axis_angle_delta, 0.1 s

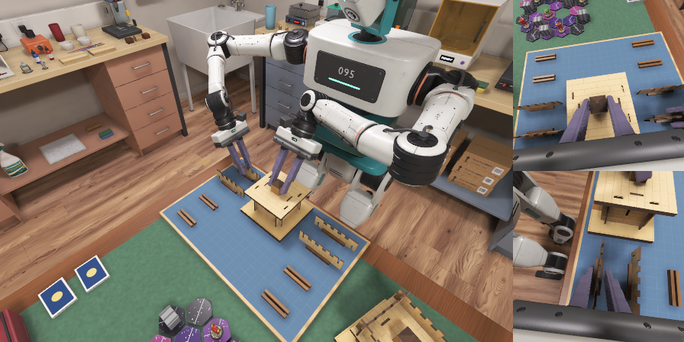R 358 -203 47, 0 47 -88, 100 0 0, 25. L 404 -12 134, 52 0 -86, 0 -100 0, 36. Base. Camera 833 324 730, -51 -50 -70, -69 72 -2

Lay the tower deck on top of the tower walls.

right position: 0.0 0.0 0.0; gripper: 0.0
left position: 0.0 0.0 -0.1; rotation: -0.09 0.99 0.05 0.1; gripper: 6.0
base: 0.0 0.0 0.0
